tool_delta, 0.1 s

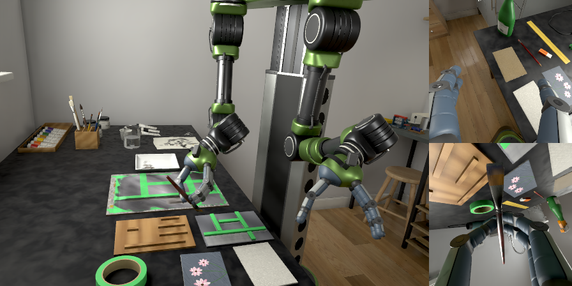R -41 358 685, -18 59 -79, 93 -17 -34, 6, tips 0 -13 145, 12 10 146, -12 10 146. L 274 321 538, -18 71 -68, -97 0 25, 126, tips 0 75 145, 12 -74 147, -12 -74 147. Base. Camera 486, 2 29 96, 100 -6 0

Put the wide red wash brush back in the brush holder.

R513442444500500500494t500516493i500486494m500487494 L500500500500500500500 B500500500
